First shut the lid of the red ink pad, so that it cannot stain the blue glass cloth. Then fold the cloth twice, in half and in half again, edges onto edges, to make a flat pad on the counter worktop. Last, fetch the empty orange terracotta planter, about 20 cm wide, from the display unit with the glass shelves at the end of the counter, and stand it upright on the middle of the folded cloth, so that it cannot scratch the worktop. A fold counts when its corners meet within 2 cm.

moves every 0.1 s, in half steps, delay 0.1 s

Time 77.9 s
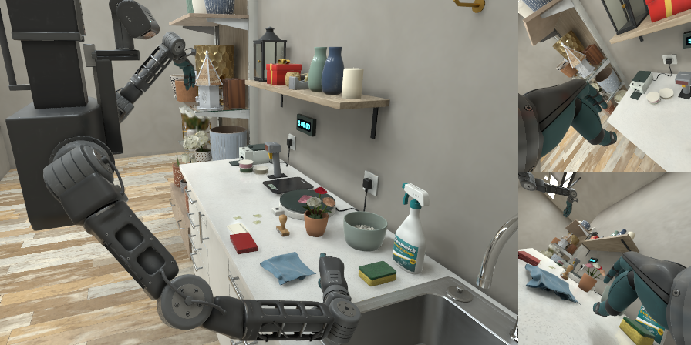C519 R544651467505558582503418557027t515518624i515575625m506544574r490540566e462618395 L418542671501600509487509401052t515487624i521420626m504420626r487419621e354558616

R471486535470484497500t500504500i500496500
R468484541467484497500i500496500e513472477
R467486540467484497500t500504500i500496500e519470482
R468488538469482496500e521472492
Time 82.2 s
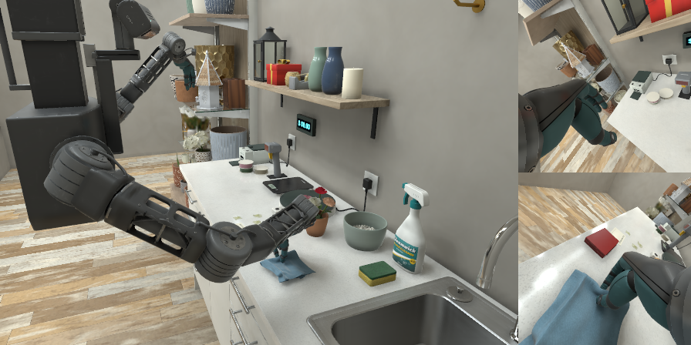C519 R515663504503600495449505586004t515531625i516557626m506543574r490541566e479603415 L418542671501600509487509401052t515487624i521420626m504420626r487419621e354558616

Rt501502499i501494499
Ri501493498
Rt501502499i501496499
Rt501509498i501492498m500500499r500500499
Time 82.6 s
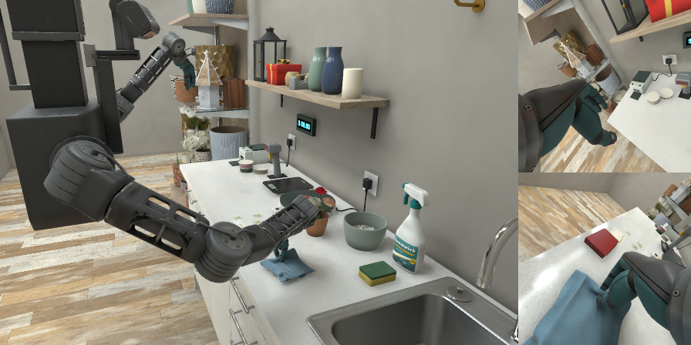C519 R515663504503600496449505586001t514532625i517552625m506543574r490541566e479603415 L418542671501600509487509401052t515487624i521420626m504420626r487419621e354558616

Rt502516496i503486495m500500497r500500497
Rt502520494i503482492
Rm500500497r500500497
Rm500500497r500500497
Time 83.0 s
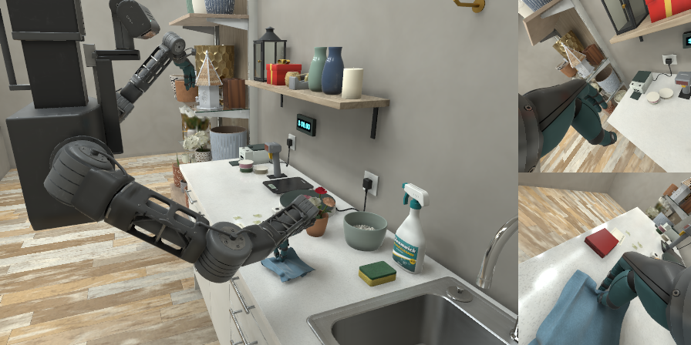C519 R515663504503600496449505586000t514534624i519550625m506543571r490541563e479603415 L418542671501600509487509401052t515487624i521420626m504420626r487419621e354558616

Rm500500497
Rt503518494m500500497r500500497
Rm500500497
Rm500500497r500501497
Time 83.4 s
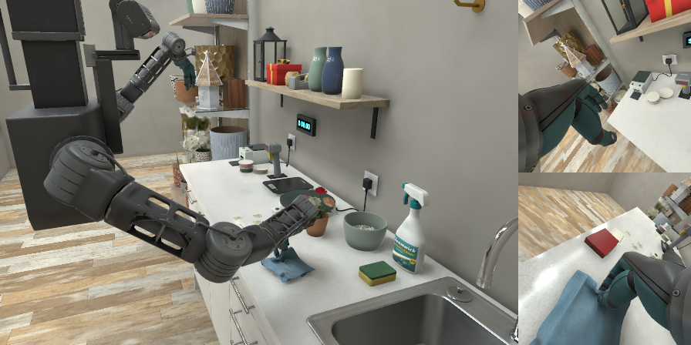C519 R515663504503600496449505586000t514534624i518550625m506543568r490541560e479603415 L418542671501600509487509401052t515487624i521420626m504420626r487419621e354558616

R498496496501502501500m500500497
R501478493506502503500r500501498
R505454488509504505500m500501498r500501498
R508430488510504507500
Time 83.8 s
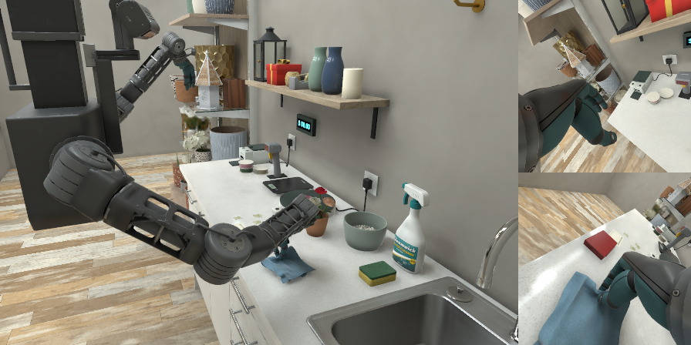C519 R515660503501600498450502587000t514535624i518551625m506544564r490542557e479603414 L418542671501600509487509401052t515487624i521420626m504420626r487419621e354558616

R508420491515506508500m500501499r500501499
R506420497516508509500
R503424500516510509500
R500424506516510509500e503486479
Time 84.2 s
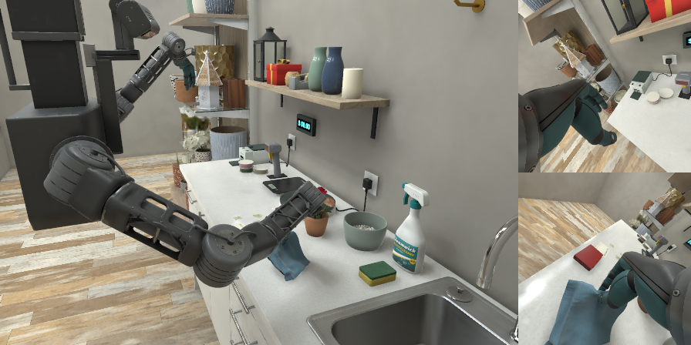C519 R516643502496600508455491589000t513535624i518551625m506545563r490543556e480600408 L418542671501600508487509401052t515487624i521420626m504420626r487419621e354558616

R502436507515510508500e505486483
R500450506512506505500
R500470503507504504500
hold
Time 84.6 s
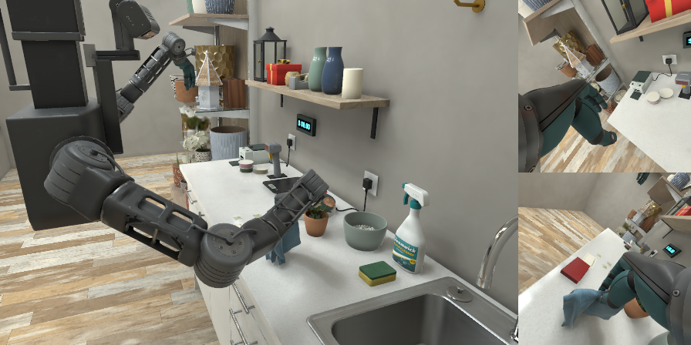C519 R516631504492598518461480590000t513535624i518551625m506545563r490543556e480598404 L418542671501600509487509401052t515487624i521420626m504420626r487419621e354558616

hold
hold
hold
hold
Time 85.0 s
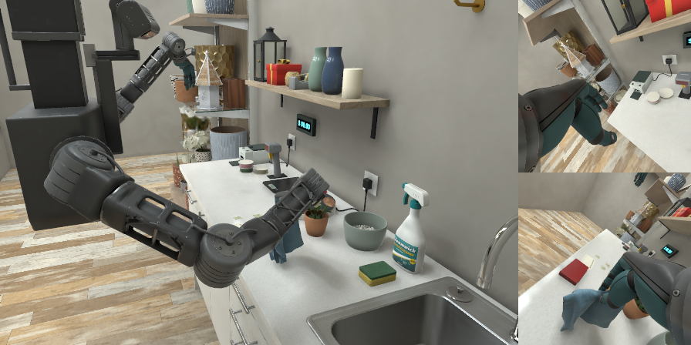C519 R516630504492598519461479590000t513535624i518551625m506545563r490543556e480598404 L418542671501600509487509401052t515487624i521420626m504420626r487419621e354558616

hold
hold
hold
hold
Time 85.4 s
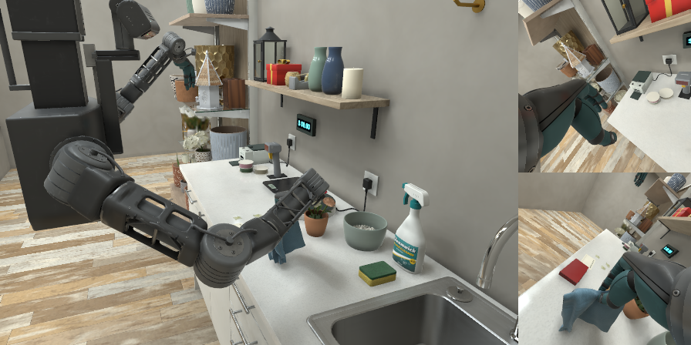C519 R516630504492598519461479590000t513535624i518551625m506545563r490543556e480598404 L418542671501600509487509401052t515487624i521420626m504420626r487419621e354558616

hold
hold
hold
hold
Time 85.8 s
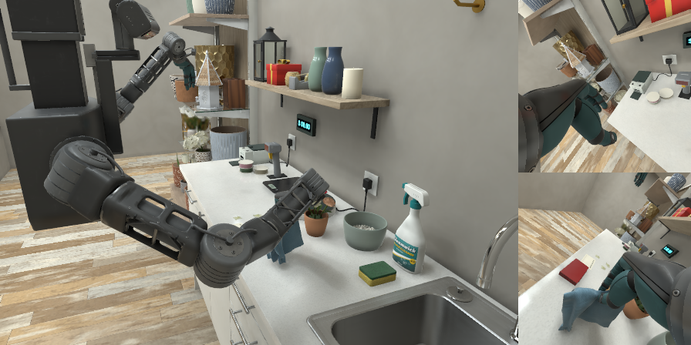C519 R516630504492598519461479590000t513535624i518551625m506545563r490543556e480598404 L418542671501600509487509401052t515487624i521420626m504420626r487419621e354558616

hold
hold
hold
hold
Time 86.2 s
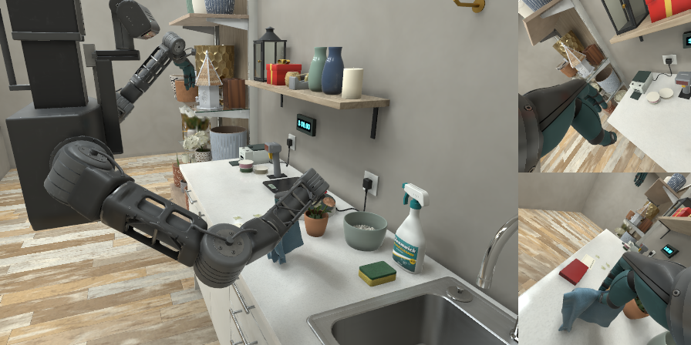C519 R516630504492598519461479590000t513535624i518551625m506545563r490543556e480598404 L418542671501600509487509401052t515487624i521420626m504420626r487419621e354558616

hold
hold
hold
hold
